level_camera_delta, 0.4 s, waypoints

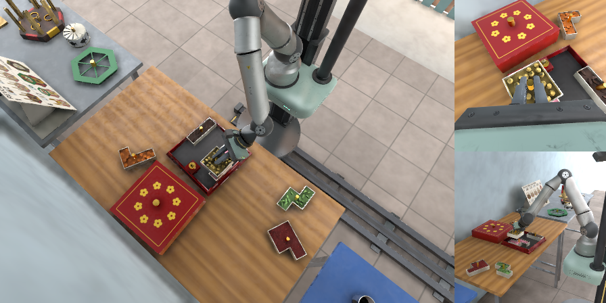R -36 1003 394, -69 67 -27, -37 0 93, 12. Base. Camera 1141, 0 92 39, 100 0 0

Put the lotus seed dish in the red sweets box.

R380503564500503500488 B500500500
